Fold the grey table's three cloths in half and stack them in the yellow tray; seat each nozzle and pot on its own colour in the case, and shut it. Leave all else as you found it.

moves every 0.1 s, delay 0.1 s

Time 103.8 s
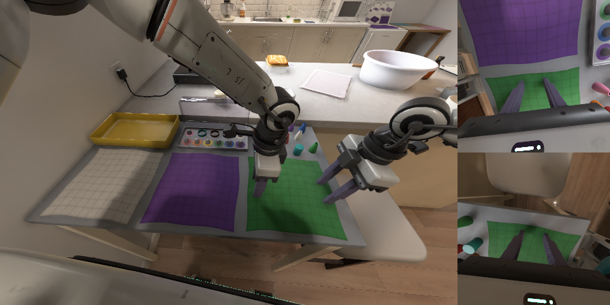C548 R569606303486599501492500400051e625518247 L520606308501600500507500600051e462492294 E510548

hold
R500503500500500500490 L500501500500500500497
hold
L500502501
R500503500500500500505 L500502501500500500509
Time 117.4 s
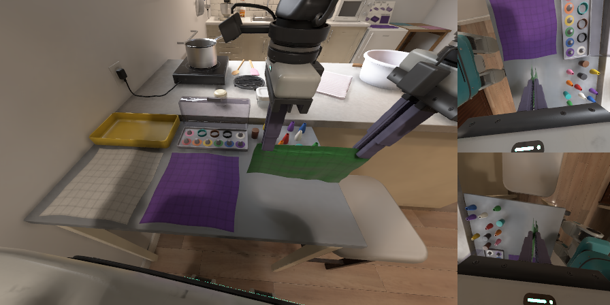C548 R569562303486599500493499400007e622505242 L520562308500600500508500600004e449479286 E510548

hold
hold
hold
hold
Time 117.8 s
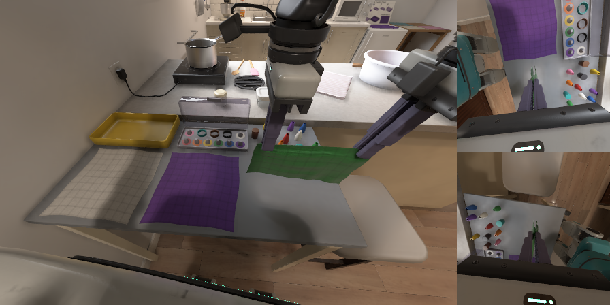C548 R569562303486599500493499400007e622505242 L520562308500600500508500600004e449479286 E510548

hold
hold
hold
B500500506
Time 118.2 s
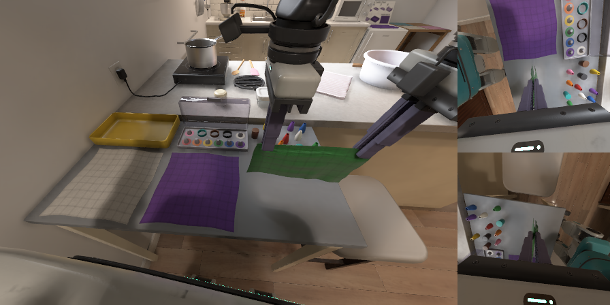C548 R569562303486599500493499400007e622505242 L520562308500600500508500600004e449479286 E510548

B500500518
B500500532
R499500501 B500500545
L498500500 B500500556
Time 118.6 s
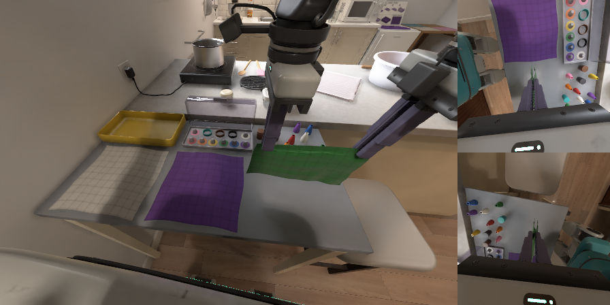C548 R569562303486599500493499400007e621505245 L520562308500600500508500600004e448479285 E510548

R499500500 B500500565
R499500500 B500500570
L499500501 B500500572
B500500571
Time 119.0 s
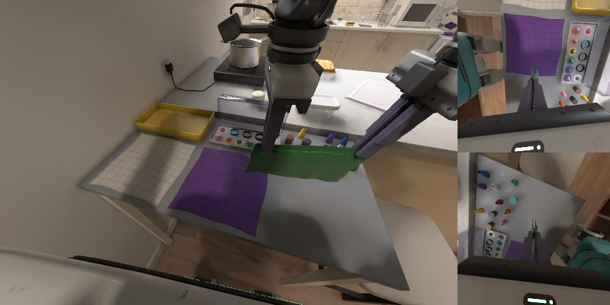C548 R569562303486599500493499400007e621504246 L519562308500600500508500600004e447479284 E510548

B500500567
B500500560
L500500499 B500500550
B500500538
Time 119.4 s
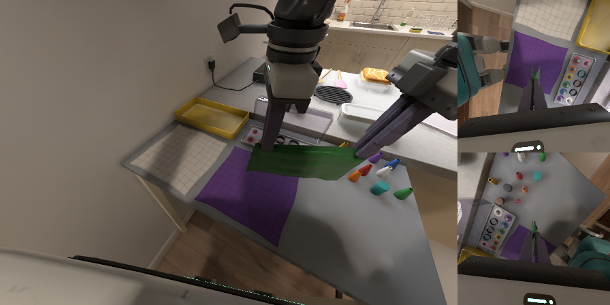C548 R569562303486599500493499400007e621504244 L519562308501600500508500600004e448479285 E510548

B500500524
R502500499 L501500500 B500500510
hold
hold
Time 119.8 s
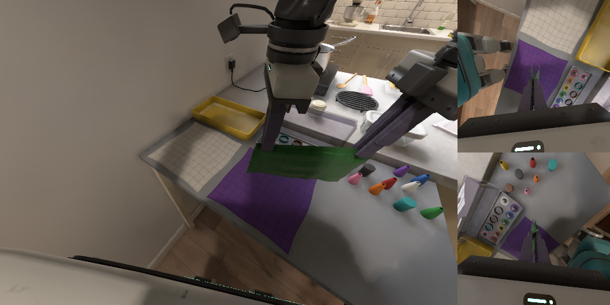C548 R569562303486599500493499400007e622505242 L520562308501600500508500600004e449479286 E510548

hold
hold
R500500500 L500500500
hold
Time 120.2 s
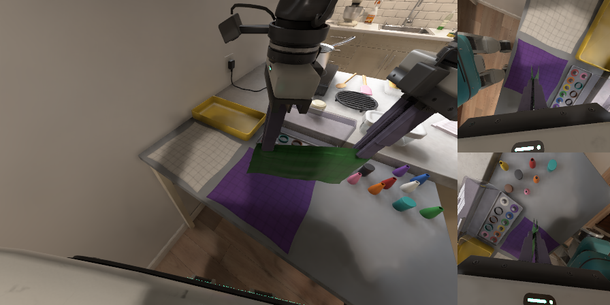C548 R569562303486599500493499400007e622505242 L520562308500600500508500600004e449479286 E510548

hold
hold
hold
hold
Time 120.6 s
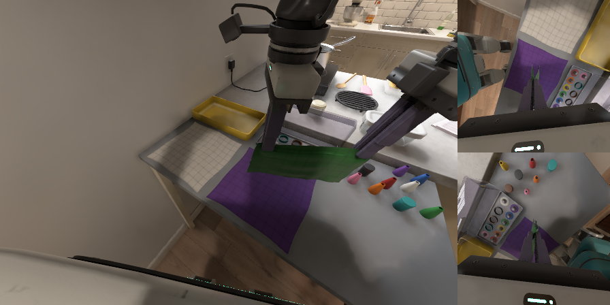C548 R569562303486599500493499400007e622505242 L520562308500600500508500600004e449479286 E510548

R499500501 L498500502
R496500503501501500500 L496500505501501500500
R493499507502502500500 L493499509502502499500
R490499509502503499500 L491499513502502499500
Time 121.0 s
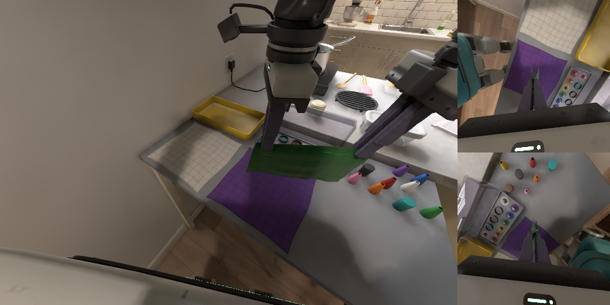C548 R568562304486599502492500400007e621504243 L519562309501600501509499600004e447479286 E510548

R486499513503504499500 L487499518503503500500
R483498516504504499500 L484499522504504500500
R481498518505505499500 L482498525505504499500
R479498519505506499500 L481498526505505499500
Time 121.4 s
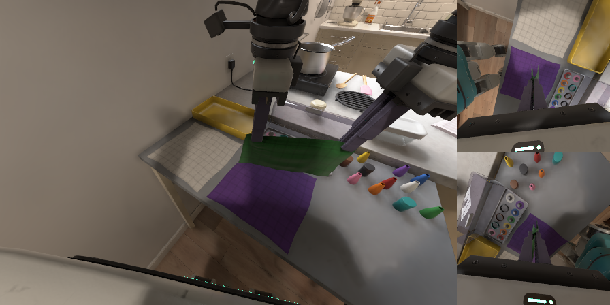C548 R562562310487599507486505401007e617501248 L513561317502600506514494599004e441480288 E510548

R478498519505506499500 L480498527505505499500
R478498519505506499500e483488513 L480498528505505499500
R479498519505506499500 L480498528505505499500e485502501
R479497520505506499500 L481498528505504500500
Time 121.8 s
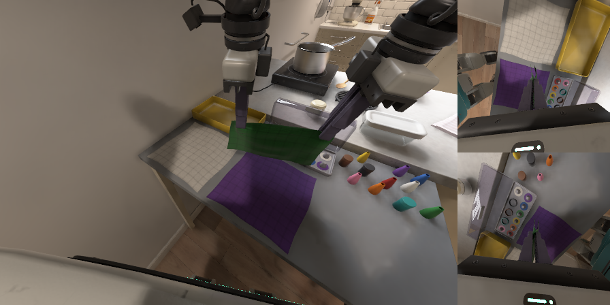C548 R552561318490598515477513403007e609496254 L504561329504599513521487597004e433481289 E510548

R479497520506506499500 L481497528506504500500
R479498520506506499500 L481498528506505499500
R479498520505505499500 L481498528505505499500
R480498521505505499500 L482498529505505499500
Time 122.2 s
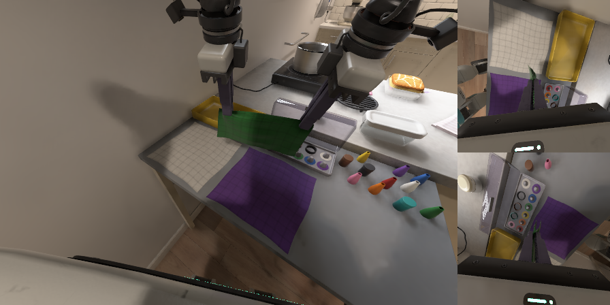C548 R543560327494597524469521407007e601493261 L496559341507598520528479594004e427484290 E510548

R482499522506506499500 L484499529506505499500
R483499523506506498500 L485499530506504498500
R484499524506505498500 L487499531506504498500e491506503
R485500525506505498500 L488500532507504498500
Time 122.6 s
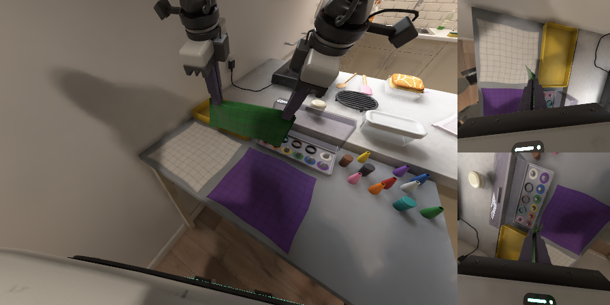C548 R535559337499595532462529412007e591491267 L489559354511596527534471590004e421487292 E510548

R487500526507505498500 L489500533507504498500
R487500526507505498500e476497510 L490500532506504498500
R487500526507505498500e475498510 L490500533507504498500
R487500527507505498500e475500510 L490500533507504498500
